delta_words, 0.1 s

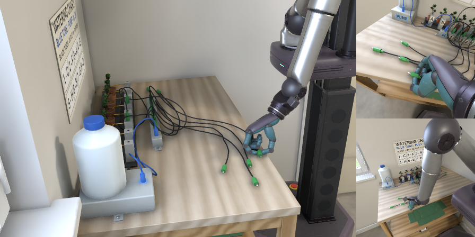R 224 636 1000, -1 92 -38, -100 0 4, 3, tips 18 33 107, 18 59 108, 7 43 74, -10 40 66, -22 40 59. Base. Camera 1493, -2 44 90, 100 5 0

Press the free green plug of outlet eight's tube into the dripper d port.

R down 3 tipaway 0 close 3t500504498i500494497m499500500r500500499l500500499 B500500500
